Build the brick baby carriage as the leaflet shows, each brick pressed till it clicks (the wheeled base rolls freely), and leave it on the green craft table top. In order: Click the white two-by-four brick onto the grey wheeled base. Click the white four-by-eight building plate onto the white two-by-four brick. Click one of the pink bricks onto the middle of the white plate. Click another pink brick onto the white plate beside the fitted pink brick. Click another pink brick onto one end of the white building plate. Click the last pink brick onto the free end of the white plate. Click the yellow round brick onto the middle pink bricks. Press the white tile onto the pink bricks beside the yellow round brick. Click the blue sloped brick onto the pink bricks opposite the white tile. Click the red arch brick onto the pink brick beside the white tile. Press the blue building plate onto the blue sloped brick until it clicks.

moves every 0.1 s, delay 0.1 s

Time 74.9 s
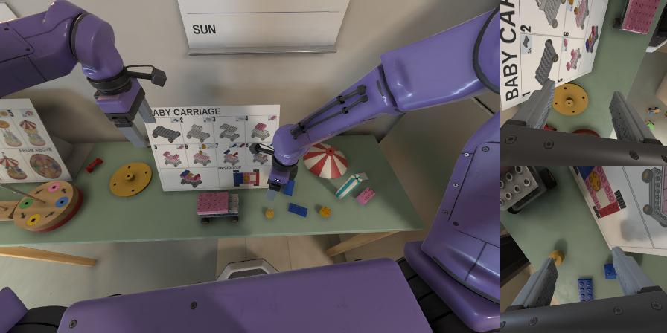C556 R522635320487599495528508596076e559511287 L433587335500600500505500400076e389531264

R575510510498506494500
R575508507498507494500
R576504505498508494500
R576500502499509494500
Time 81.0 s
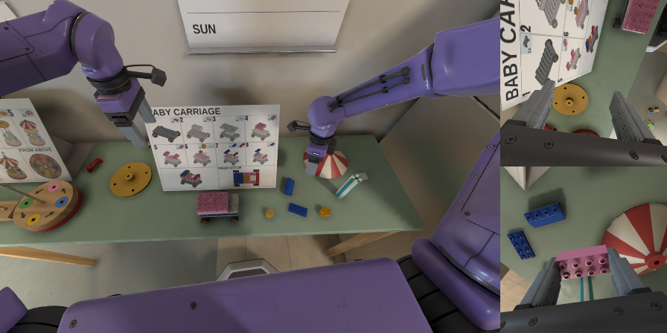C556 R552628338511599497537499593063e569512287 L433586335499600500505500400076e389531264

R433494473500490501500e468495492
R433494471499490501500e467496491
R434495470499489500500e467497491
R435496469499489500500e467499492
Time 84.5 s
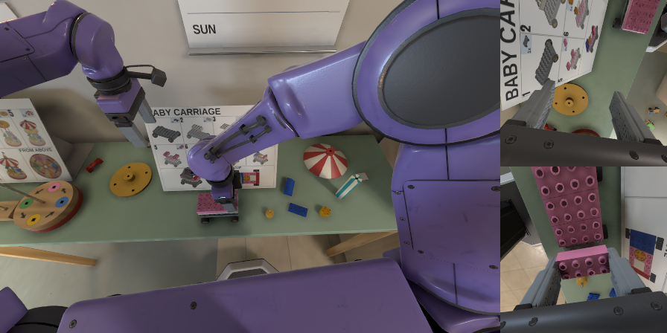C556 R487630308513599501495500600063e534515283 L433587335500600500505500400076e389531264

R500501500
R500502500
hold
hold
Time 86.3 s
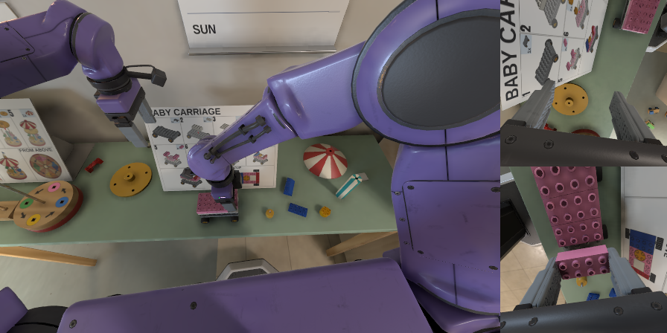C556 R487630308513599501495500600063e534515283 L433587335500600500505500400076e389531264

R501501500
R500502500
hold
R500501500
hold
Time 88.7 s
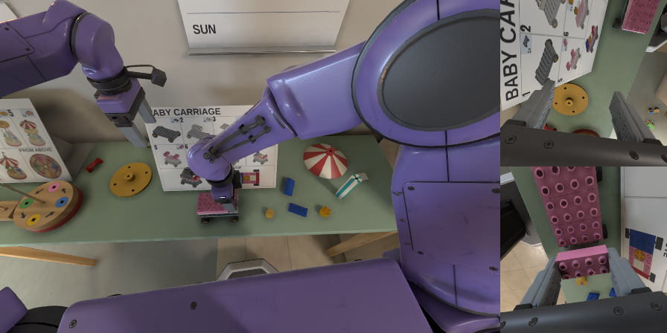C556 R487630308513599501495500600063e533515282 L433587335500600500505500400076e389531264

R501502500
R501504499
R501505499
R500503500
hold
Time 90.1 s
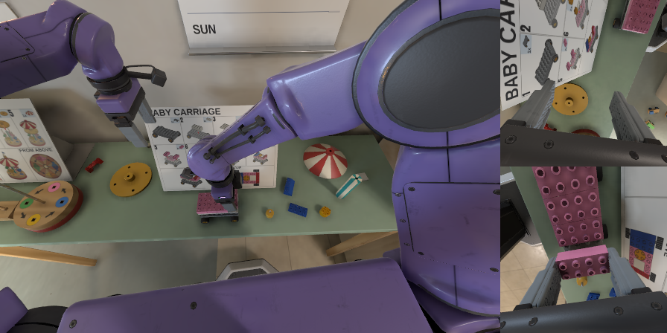C556 R487630308513599501495500600063e533515282 L433587335499600500505500400076e389531264

R501502500
hold
hold
R500500500
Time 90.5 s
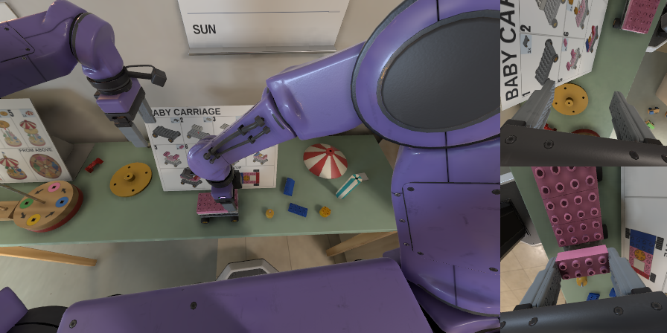C556 R487630308513599501495500600063e533515282 L433587335500600500505500400076e389531264

hold
hold
R500502500500499500500
R500504500
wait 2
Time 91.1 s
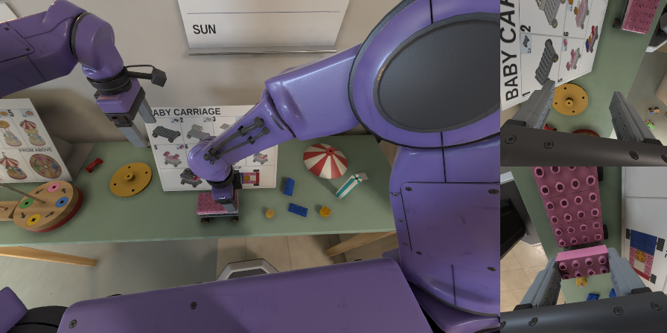C556 R487631308513599501495500600063e533515282 L433587335499600500505500400076e389531264

hold
hold
R500492500e507498502
R500486500499497500500e511495501
R501484500499491501500e515495503
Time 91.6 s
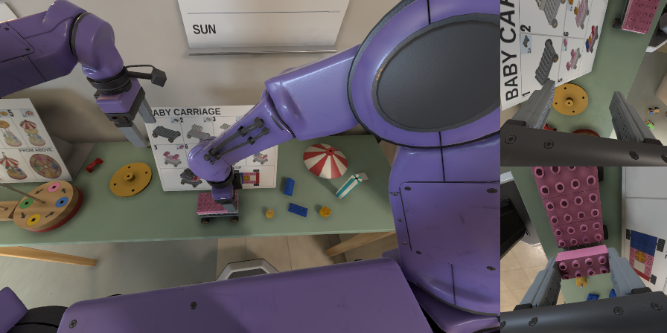C556 R487629308512599501494500600063e534515283 L433587335500600500505500400076e389531264

R501488500498485501500
R502492499497480501500
R501495499497477501500
R501496500497475501500
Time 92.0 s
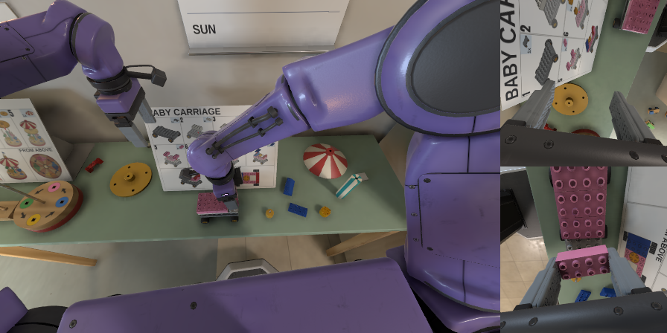C556 R488626308511599501479502598063e538514284 L433587335500600500505500400076e389531264

R501498500497474502500
R501499500497474502500e516505514
R501499500497474502500
R501499500498474502500
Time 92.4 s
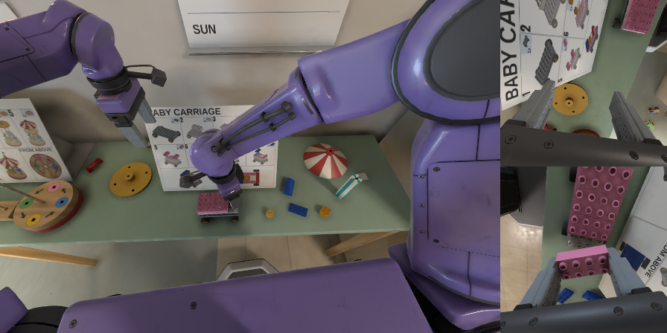C556 R488626308509600500452504588063e542515287 L433587335500600500505500400076e389531264

R500500500498475502500
R500500499498475502500e514507514
R500500499498475502500
R501500500498474502500
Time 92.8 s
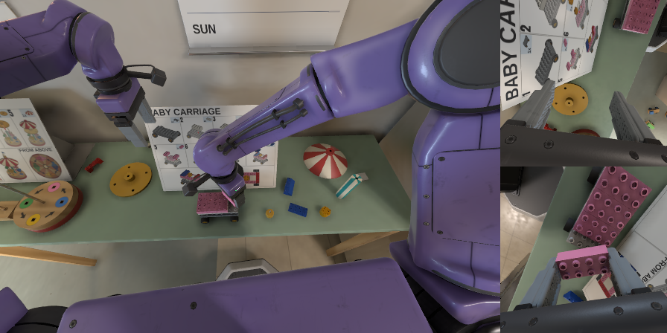C556 R488625308507600500430505571063e546517291 L433586335500600500505500400076e389531264

R501501500498474502500
R500501500499474502500
R500501499499474502500e513510512
R500501500499474502500
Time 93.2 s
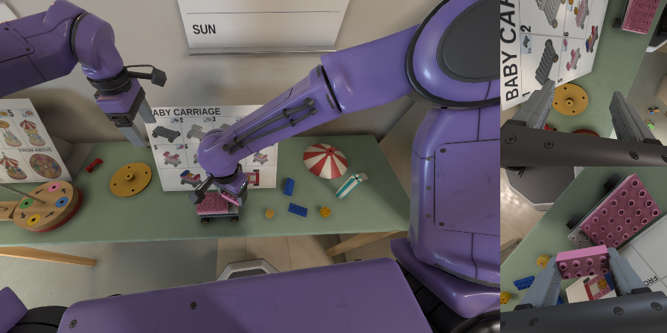C556 R488626308504600500411504545063e551520296 L433587335500600500505500400076e389531264

R500500500499474502500
R500500500499474502500
R500500500499474502500
R500500500499474502500e512511512
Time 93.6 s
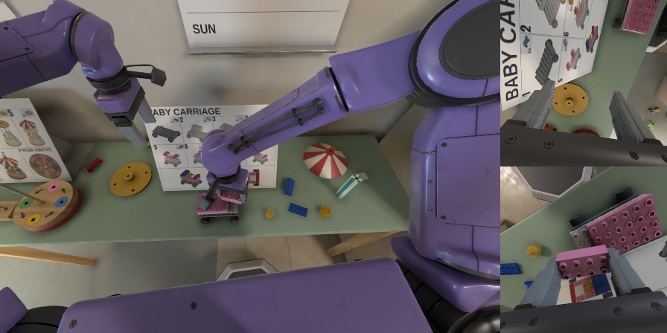C556 R488626308502600500402502522063e554522299 L433586335500600500505500400076e389531264

R500500500500475502500
R500501500500475502500
R500501500500475502500e512512510
R499500499500474502500
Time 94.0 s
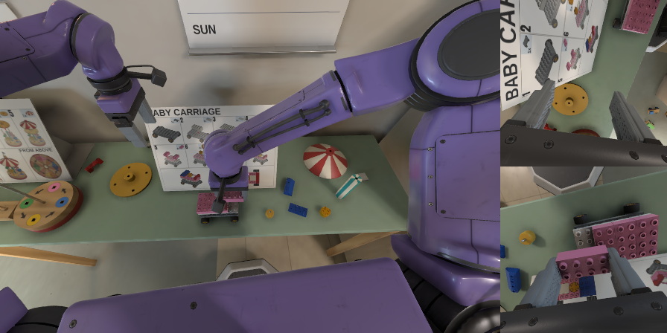C556 R488626308500600500400500491063e559526303 L433587335499600500505500400076e389531264

R499500500500474502500
R499500500500474502500
R500500500500474502500e511513509
R500500500501474502500
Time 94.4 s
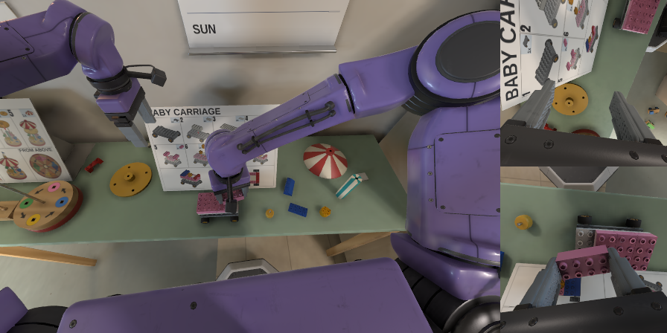C556 R488626308498600500406498466063e562529305 L433586335500600500505500400076e389531264

R500499500501474502500
R499499500501474502500
R500500500501474502500e510513508
R499500500501475502500
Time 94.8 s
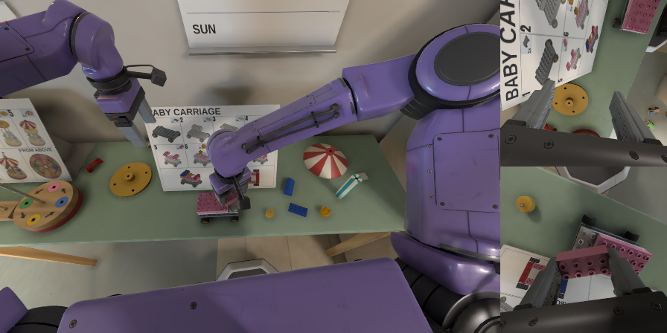C556 R488626308495600500422496438063e565533308 L433586335500600500505500400076e389531264

R500500500502475502500
R500500500502475502500
R500500500502474502500e510514506
R499500500502474502500
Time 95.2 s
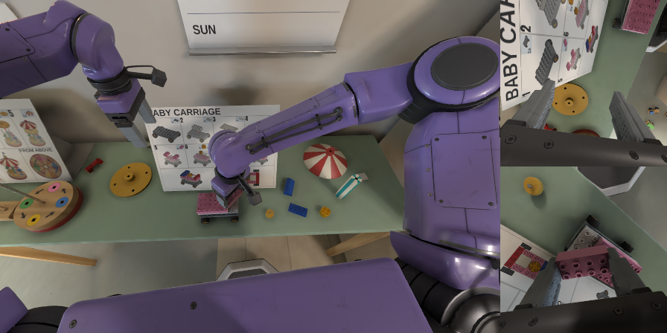C556 R487626308493600500442496419063e568537310 L433587335500600500505500400076e389531264

R499501500502474502500
R499501500502474503500
R500502500502474503500
R499503500502474502500e508516506
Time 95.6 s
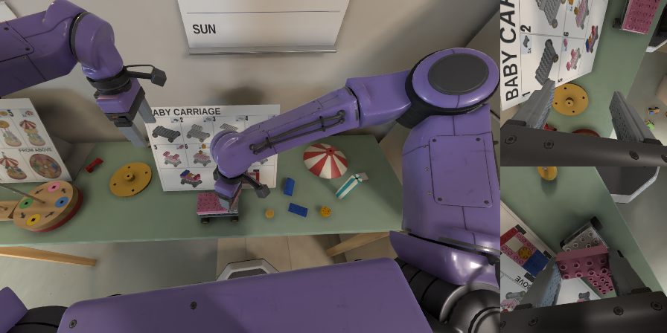C556 R487626308490600500467497406063e571541312 L433586335500600500505500400076e389531264

R499504500503475502500
R499506500503477502500
R499506500502479502500
R499506500502483502500
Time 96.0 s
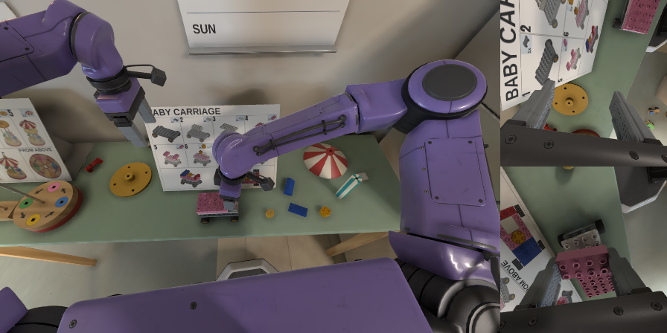C556 R487627308488599500490499401063e572545313 L433586335500600500505500400076e389531264

R500505499501487501500
R500505500
R500505500
hold
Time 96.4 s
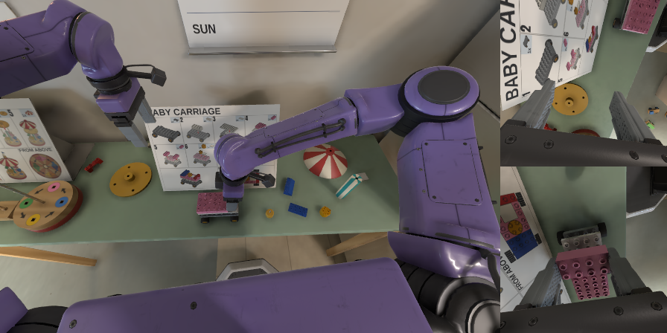C556 R487629308487599499504500400063e573547314 L433586335499600500505500400076e389531264

R500503500
hold
R500501500
hold
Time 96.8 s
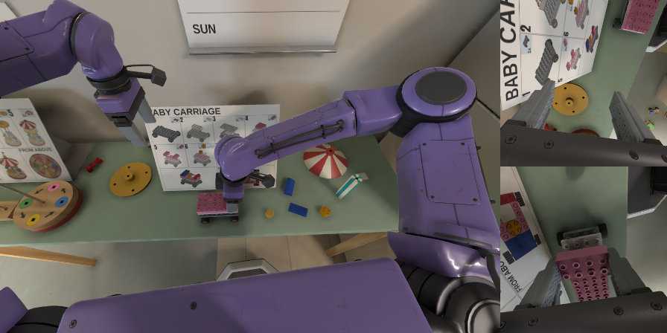C556 R487630308487599499504500400063e573548314 L433586335499600500505500400076e389531264

hold
R501504500500499500500
R502508500e502509503
R502512500e501510503
R501514500
R500513500
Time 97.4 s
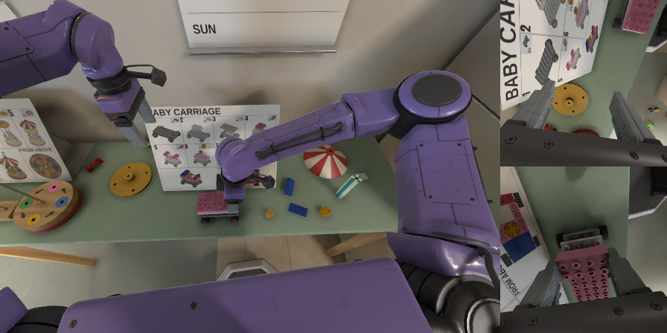C556 R487632308487599499505500400063e573550315 L433586335500600500505500400076e389531264

R499511500
R500508500
R500506500
R500504500
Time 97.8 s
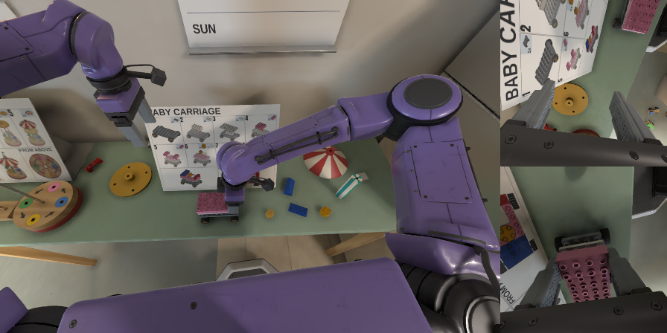C556 R487636308487599499505500400063e572552315 L433586335500600500505500400076e389531264

R500503499
R500504499
R500506499
R500509500
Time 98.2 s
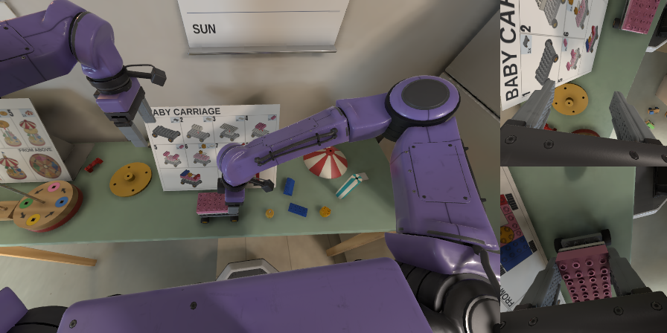C556 R487637308487599499505500400063e572552315 L433586335499600500505500400076e389531264

R501512500
R501513500500500499500
R501513500
R501512500
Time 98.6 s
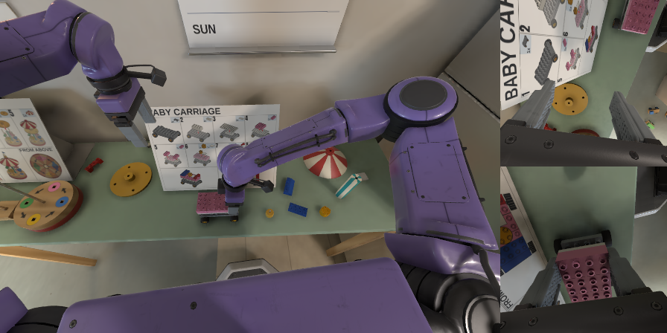C556 R487638308487599500505500400063e572552316 L433586336499600500505500400076e389531265

R501512500500500500500
hold
R502511500
R502508500
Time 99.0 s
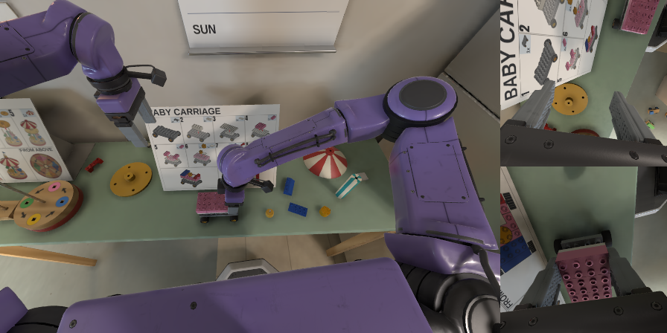C556 R487638309486599500505501400063e572553316 L433586336499600500505500400076e389531265

R501505499
R501504499
hold
hold
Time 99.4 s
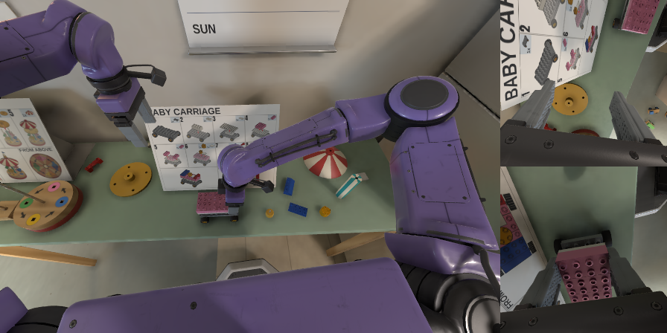C556 R487638308486599500505500400063e572552316 L433586336499600500505500400076e389531264

hold
hold
hold
hold
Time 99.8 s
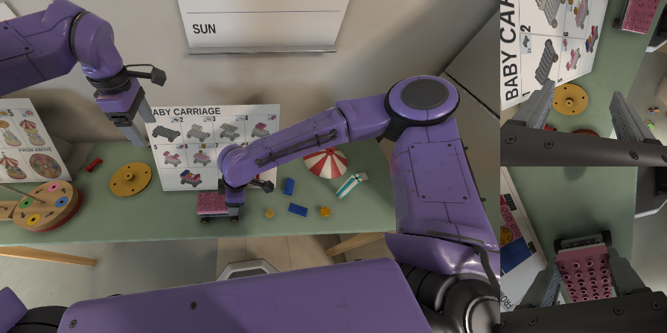C556 R487638308487599500505500400063e572552316 L433586335499600500505500400076e389531264

R500500500
hold
hold
hold
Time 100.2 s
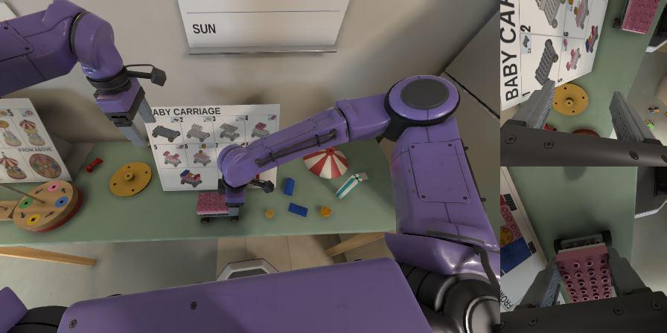C556 R487638308487599500505500400063e572552315 L433586335499600500505500400076e389531264

R500500500500500500513 L491504502500502500500
R500499500 L481509504501505501500
R500493500 L464517507501507501500
R500487499500500499497 L452524510501509502500
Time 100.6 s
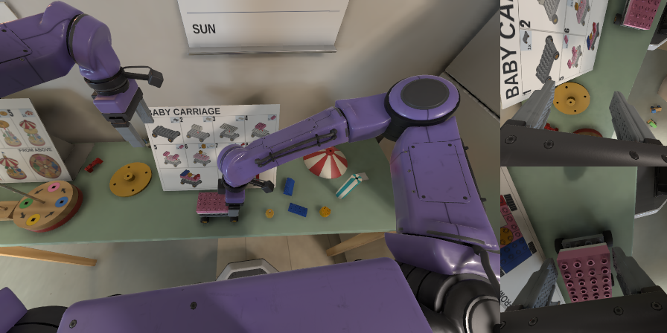C556 R487637308487599500505500400076e572552315 L430588336499600500503500400076e388531264

R504482500499501499500 L443528512501509502500
R510482501498503498488 L438530512501509503500
R526488504497507496500e520492493 L437531513501509503500
R541494507496511494490e530493491 L437531513500509503500
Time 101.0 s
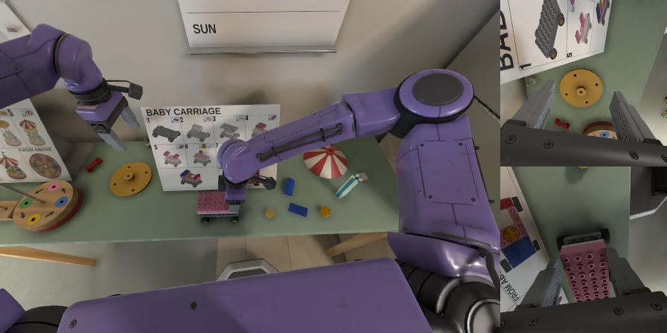C556 R489632308488599499503499400061e574549314 L413596340497600501493501400076e384536261

R556501510495516492500e539496488 L437531513500508503500
R565505512495519491494e544496484 L437530513500508503500
R570510513495521490500e545499482 L437531513501508502500
R572511512495522489500e544500480 L437531513501509502500
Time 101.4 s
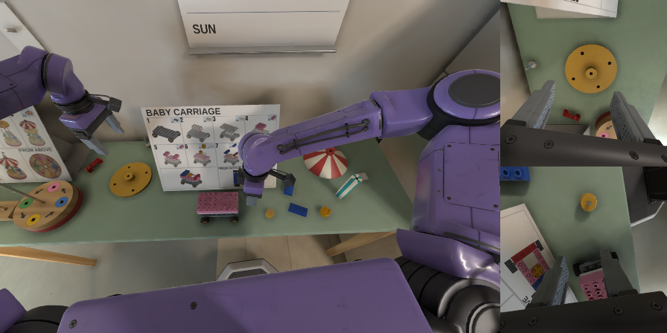C556 R508633312496600495484495402046e588547309 L390607344495600502482501402076e380543261

R573511509496521489500e544501477 L436531513501509503500
R573509505496521489500e544501474 L436531513501509503500
R574506498497519489500e545502469 L437530513501508503500
R574502493498518489500e547504464 L437531513501508503500
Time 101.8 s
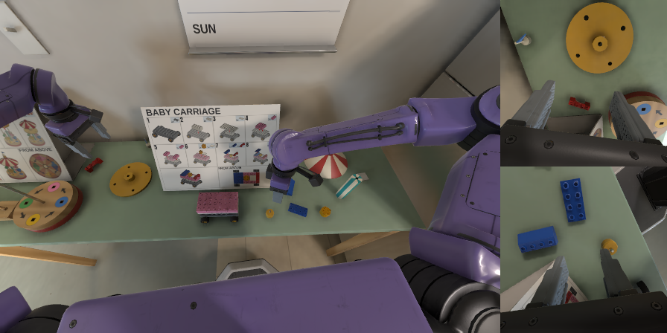C556 R528635314505600491464493407046e599547304 L373616348493600502474501403076e379547263

R574499487498516490500 L438532513501509503500
R572498483498516490500 L440534512501509503500
R566498481498514491500 L448536511501508503500
R557500480499513492500 L457536510501507503500
